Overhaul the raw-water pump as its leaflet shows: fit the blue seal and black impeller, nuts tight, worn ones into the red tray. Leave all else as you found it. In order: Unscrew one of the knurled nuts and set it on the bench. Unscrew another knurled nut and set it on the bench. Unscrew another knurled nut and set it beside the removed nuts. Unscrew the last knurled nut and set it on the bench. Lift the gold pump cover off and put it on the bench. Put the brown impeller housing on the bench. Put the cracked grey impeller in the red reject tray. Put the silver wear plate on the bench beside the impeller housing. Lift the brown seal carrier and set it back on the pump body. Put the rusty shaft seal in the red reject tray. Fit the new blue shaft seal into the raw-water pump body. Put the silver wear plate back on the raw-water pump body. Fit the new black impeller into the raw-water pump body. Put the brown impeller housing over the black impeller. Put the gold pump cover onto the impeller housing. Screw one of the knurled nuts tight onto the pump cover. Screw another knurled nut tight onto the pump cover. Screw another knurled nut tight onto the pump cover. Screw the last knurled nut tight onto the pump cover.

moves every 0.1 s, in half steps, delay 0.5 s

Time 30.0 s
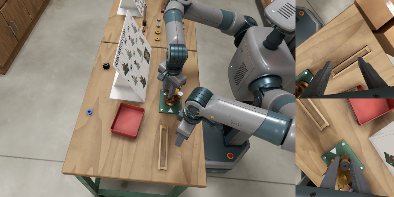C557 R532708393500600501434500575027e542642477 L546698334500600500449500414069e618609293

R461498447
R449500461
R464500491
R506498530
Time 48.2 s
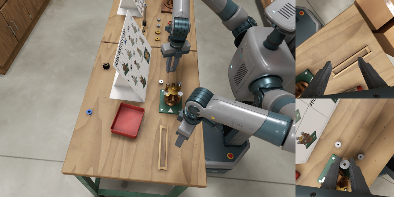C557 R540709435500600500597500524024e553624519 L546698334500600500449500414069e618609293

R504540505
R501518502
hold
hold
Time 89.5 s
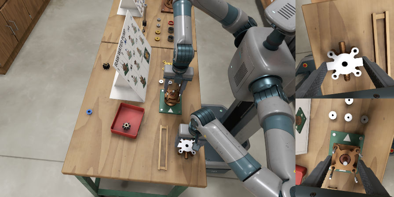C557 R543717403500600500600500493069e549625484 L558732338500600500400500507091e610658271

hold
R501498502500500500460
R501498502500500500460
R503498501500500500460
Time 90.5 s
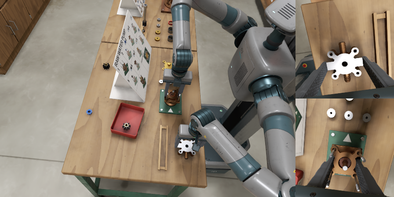C557 R543721402500600500600500493056e548627483 L558732338500600500400500507091e610658271

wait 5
L501502502500500500511
hold
hold
hold
R503486501 L503482501
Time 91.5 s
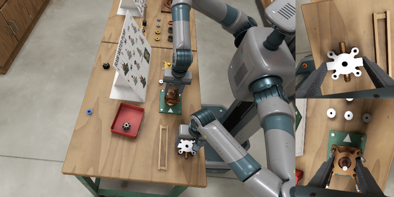C557 R543721403500600500600500493056e548627483 L558732338500600500400500507094e610658271

R503462501 L503460501
R503434501 L503428501
R502412504 L503400503
R502400504 L503390503500500500460
R502392506 L503396503500500500460
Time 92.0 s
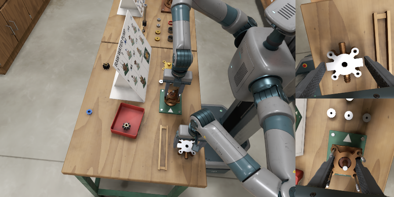C557 R543721403500600500600500493056e548627483 L558732338500600500400500507102e610658271

R503392518e528456521 L503424503500500500460
R503390540e530454542 L502454504500500500477
R508408570e528460568
R510434602e525472596
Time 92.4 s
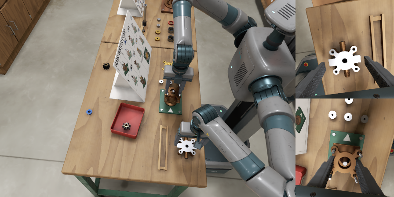C557 R543709403500600500600500493056e551622485 L558718338500600500400500507081e612653272

R512464623e522486614
R512488634e519500624
R513502635e522510625
R513512635e524518624
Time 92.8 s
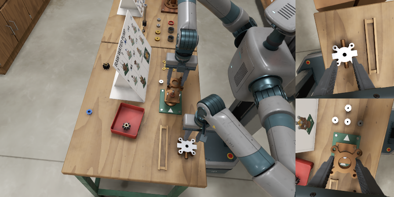C557 R543693406500600500600500493056e556614492 L558709338500600501400500507039e612649273

R513520635e528524625
R513524635e530530624 L503498501
R512528634e534536622 L503498501
R514528633e539540620
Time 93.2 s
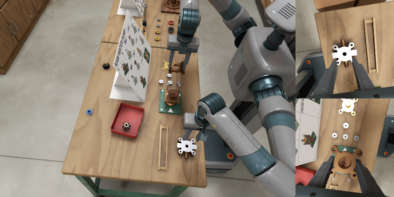C557 R544688426499600500600501493056e560613512 L558708338500600500400500507039e612649273

R512526623e541542609
R511522606e540536592
R509516579
hold
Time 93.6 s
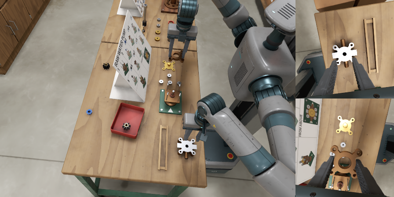C557 R546692451499600500600501493056e565617534 L558708338500600501400500507039e612649272

R503500518
hold
hold
hold
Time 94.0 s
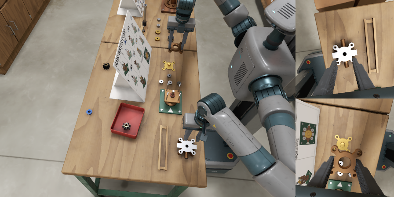C557 R547697469500600500600500493056e571623551 L558708338500600500400500507039e613649272

hold
hold
hold
L503498503
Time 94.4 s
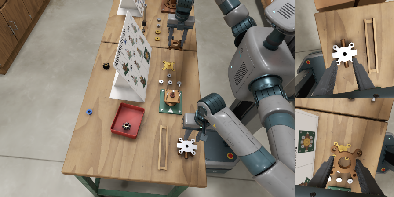C557 R547697471500600500600500493056e572624552 L558708338500600500400500507039e612649272

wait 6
L504496498
L505496496500498500500
L506496493500496500500
L505496491500494500500
L506496489501494502500
L507496486501492502500e516502496
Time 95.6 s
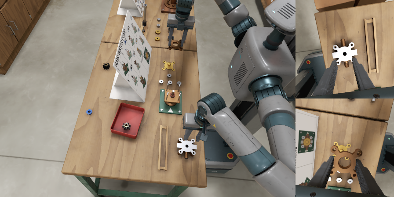C557 R547697471500600500600500493056e572624552 L559708338500600500400500507039e612649272

L509496485501492502500e519502494
L510496483501490502500e520500496
L510496483503490501500e521508493
L511496480503490501500e525510492
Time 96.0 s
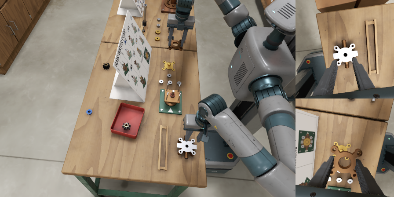C557 R547697471500600500600500493056e572624552 L559708336500600501400500504039e614650272

L511496480503490501500e525510492
L514498481503488501500e526508494
L514498481504488500500e527516491
L515500483504488500500e527518491
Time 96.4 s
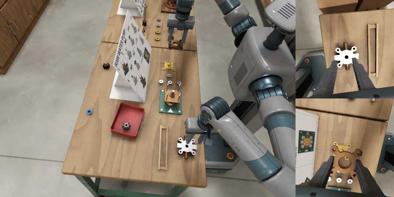C557 R547697471500600500600500493056e572624552 L560708334499600502400499499039e618651270

L515502483506486500500e527520491
L513502484506486500500e525520492
L514504486507486501500e527526491
L514506488509488501500e525530492
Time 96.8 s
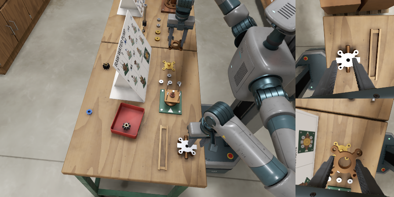C557 R547697471500600500600500493056e572624552 L562707330498600504400499491039e623654269

L513506490509488501500e525530492
L512508493511490500500e519534494
L511510495511490500500e517534495
L509510501511490500500
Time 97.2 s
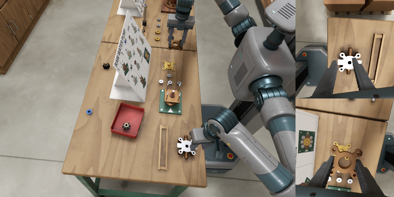C557 R547697471500600500600500493056e572624552 L564708327498600507401499484039e628658267

L508510503511490500500
L506512508513492499500
L505512511513494499500
L502512516513496499500
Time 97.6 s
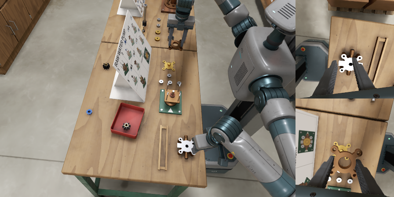C557 R547697471500600500600500493056e572624552 L566710325497599513402500478039e632665265

L501512519513496499500e495534498
Re499500498 L499512524512498497500e486542502
L494510528513500499500e477546503
L492510534513502499500e470544506
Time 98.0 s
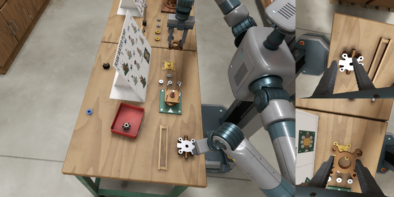C557 R547697471500600500600500493056e572624552 L566712326496598520404502473039e633674265

L489508537513502499500e463544509
L490506539510504498500e458540509
L489504541510506498500e453540511
L488502544510506498500e449538513
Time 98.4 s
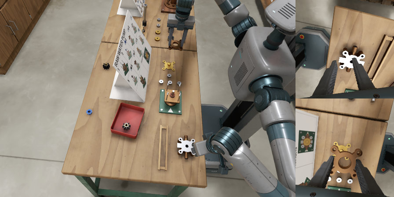C557 R547697471500600500600500493056e572624552 L566714330497596528404505472039e632681265

L486498545508508499500e445534514
L485498547506508500500e442530516
L483494548504510500500e438522517
L484492550504512500500e435516521
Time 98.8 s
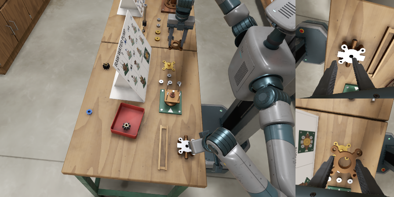C557 R547697471500600500600500493056e572624552 L564716335498594533404507474039e626688266

L484488550502512499500e431510522
L486486549500512500500e433502521
L488486548498512501500e432498524
L487484547496512502500e436488522
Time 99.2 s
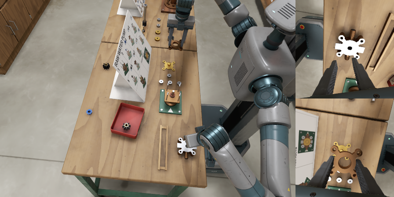C557 R547697471500600500600500493056e572624552 L560716344501593537403509480039e617692268

L489482546496512502500e436486524
L490480543494512502500e437476526
L491480541493512503500e438472528
L490478539492512501500e438472528
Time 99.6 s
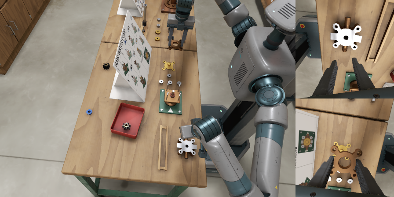C557 R547697471500600500600500493056e572624552 L558714351504593537401510486039e606693271

L491478536490512502500e441464529
L493478535490512502500e446462527
L493478531488510503500e449460528
L494478528488508503500e454458525
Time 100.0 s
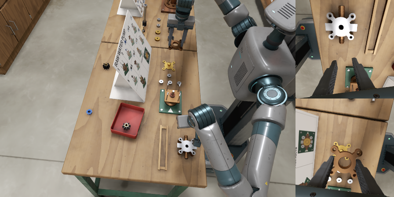C557 R547697471500600500600500493056e572624552 L556712358505594534401508492039e595690275

L496478526487508505500e457456527
L497478523487508505500e463454526
L497478519487506505500e469450524
L496478517486506504500e469454524
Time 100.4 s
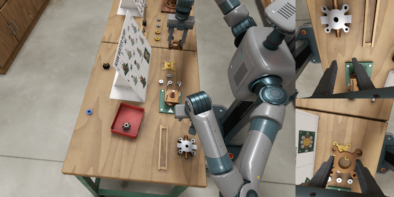C557 R547697471500600500600500493056e572624552 L554708363507596528400507499039e586683280

L497478514486504504500e471452525
L496480512486504504500e476454521
L498480512487504505500e480456519
L499482509489504505500e482460520
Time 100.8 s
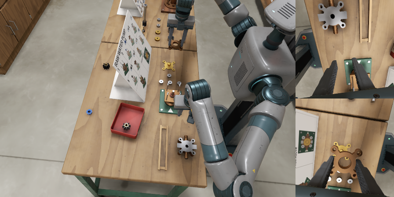C557 R547697471500600500600500493056e572624552 L553705367505598520400505503039e580676284

L499482509489502505500e484460520
L499484507490502502500e486464519
R503496501 L500484504490502502500e489466515
L499486503491502504500e491470515
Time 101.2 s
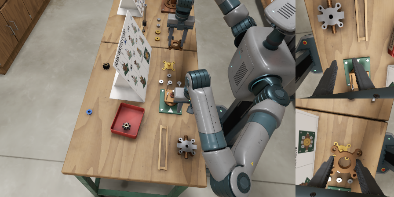C557 R547697471500600500600500493056e572624552 L552702369503599511400503505039e575668288

L501488502491500504500e492474512
L501490502493500503500e492480512
L501490502494500502500e495482509
L501492502e497486508
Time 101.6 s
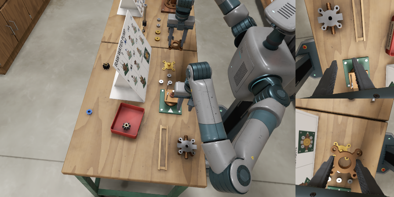C557 R547697471500600500600500493056e572624552 L551699370502600506400502506039e573661290

L501494502496500502500
L503496501
hold
hold
